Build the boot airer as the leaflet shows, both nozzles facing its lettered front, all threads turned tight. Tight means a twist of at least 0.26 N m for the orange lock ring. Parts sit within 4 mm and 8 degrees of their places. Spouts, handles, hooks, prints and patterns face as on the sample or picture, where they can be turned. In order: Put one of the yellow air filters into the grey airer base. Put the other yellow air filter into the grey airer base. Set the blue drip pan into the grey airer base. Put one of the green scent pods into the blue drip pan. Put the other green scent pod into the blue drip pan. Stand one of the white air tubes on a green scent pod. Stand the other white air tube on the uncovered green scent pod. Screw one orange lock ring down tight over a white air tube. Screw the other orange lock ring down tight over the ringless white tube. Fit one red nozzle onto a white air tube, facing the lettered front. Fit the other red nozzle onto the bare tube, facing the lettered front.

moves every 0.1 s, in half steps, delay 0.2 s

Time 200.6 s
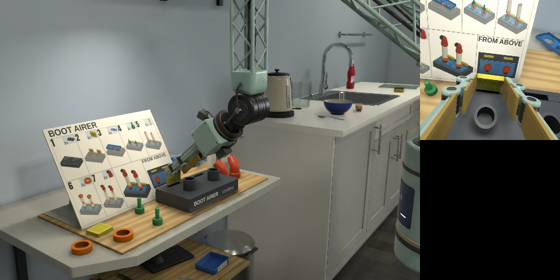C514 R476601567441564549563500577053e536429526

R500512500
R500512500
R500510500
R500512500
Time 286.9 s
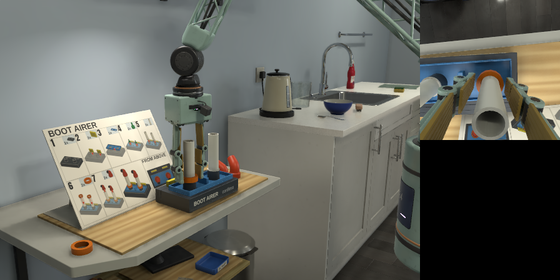C514 R484602560500600500427500432062e547418549

R500500500500420500500
R500500500500420500500
R500500500500420500500
R500500500500420500500
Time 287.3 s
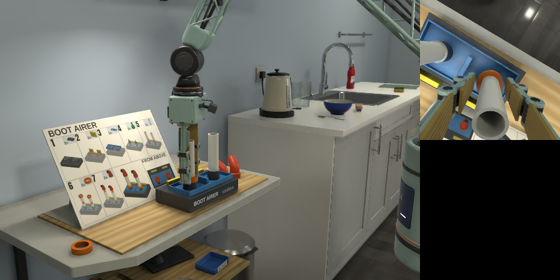C514 R484602560500600500480500402062e547418549

R500500500500420500500
R500500500500420500500
R500500500500420500500
R500500500500422500500
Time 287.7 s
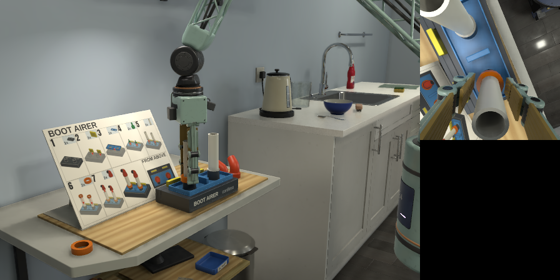C514 R484602560500600500540500409062e547418549

R500500500500422500500
R500498500500420500500
R500500500500420500500
R500500500500420500500
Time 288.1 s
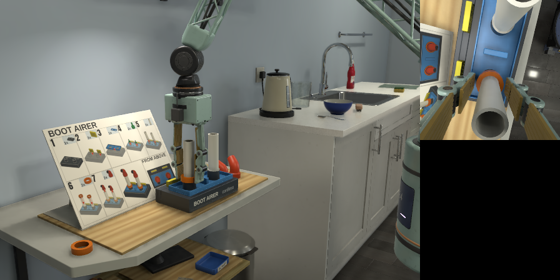C514 R484602560500600500585500448062e547418549

R500500500500420502500
R500500500500420502500
R500500500500420500500
R500500500500420500500
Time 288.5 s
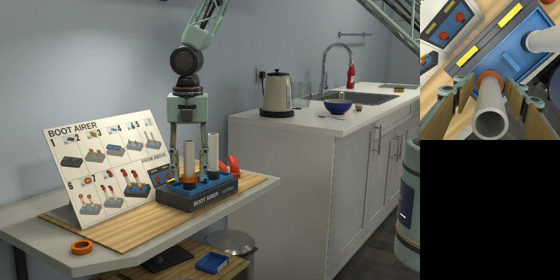C514 R484602560500600500600500507062e547418549

R500500500500420500500
R500498500500422500500
R500500500500448500500
hold
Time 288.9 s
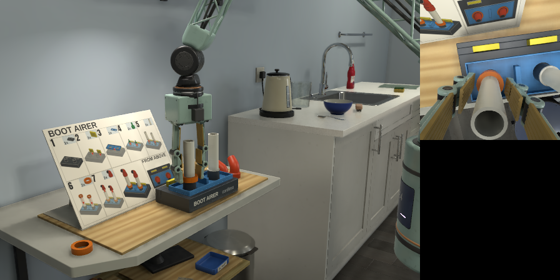C514 R485602560500600500577500564062e547418549

R500500500500498500500
R500500500500502500480
hold
R500500500500500500500
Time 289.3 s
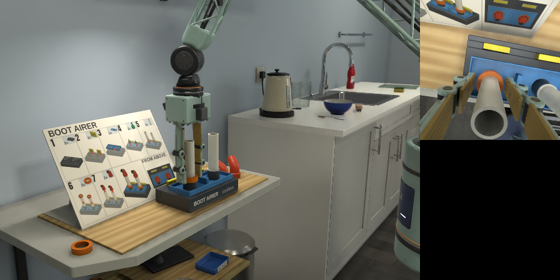C514 R484602560500600500560500580062e547418549

hold
hold
hold
hold
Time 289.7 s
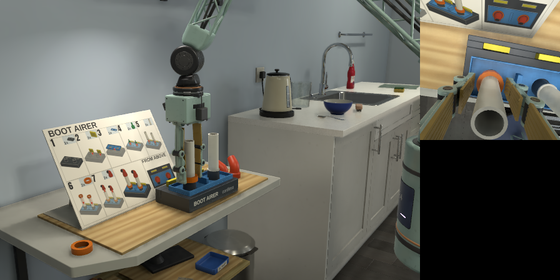C514 R484602560500600500560500580059e547418549

hold
hold
hold
R500500500500534500500
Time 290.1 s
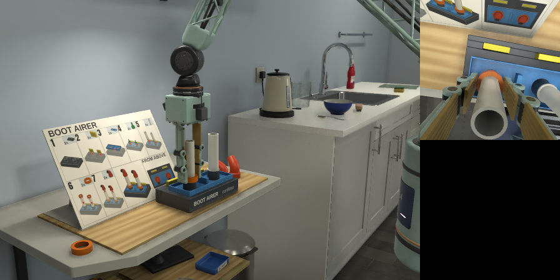C514 R485602560500600500560500580051e547418549

R500500500500570500500
R500500500500582500500
R500500500500580500500
R500502500500580500500
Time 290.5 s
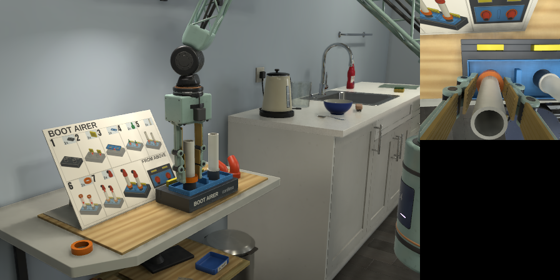C514 R485602560500600500579500561051e547418549

R500502500500580500500
R500502500500580500500
R500502500500580500500
R500502500500580500500
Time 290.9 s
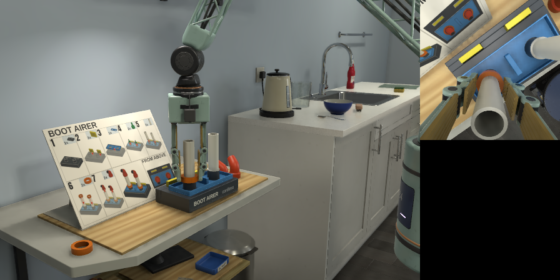C514 R485602560500600500600500504051e547418549

R500502500500582500500
R500502500498582500500
R500502500500580500500
R500502500500580500500
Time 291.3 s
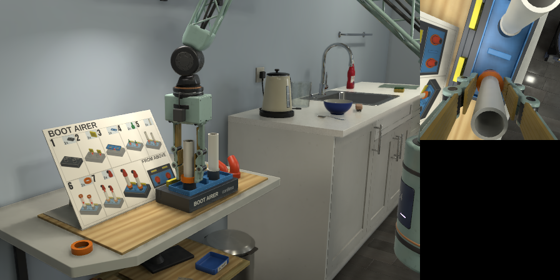C514 R484602560500600500584500445051e547418549

R500502500498580500500
R500504500500580500500
R500504500500580500500
R500504500498582500500
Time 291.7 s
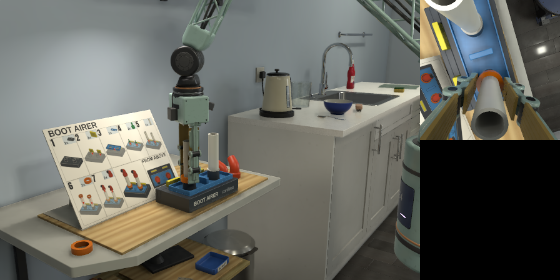C514 R484602560500600500537500407051e547418549

R500504500498582500500
R500504500498580500500
R500504500498580500500
R500504500498580500500
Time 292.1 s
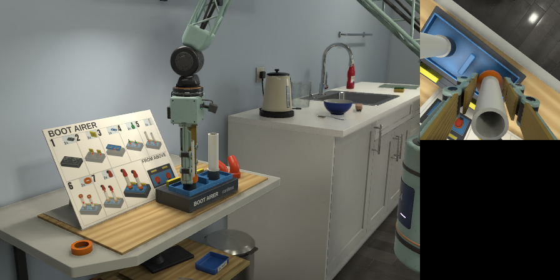C514 R484602560500600500475500403051e547418549

R500504500498566500500
R500504500498534500500
hold
hold
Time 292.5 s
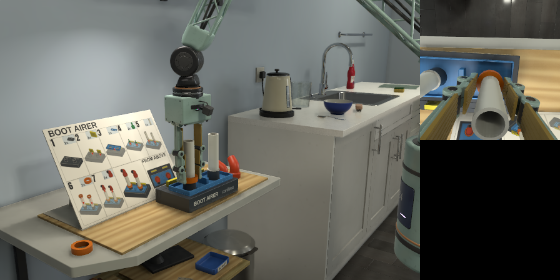C514 R484602560500600500427500432051e547418549

R500504500498512500500
R500504500498524500500
R500504500498528500500
R500504500498530500500
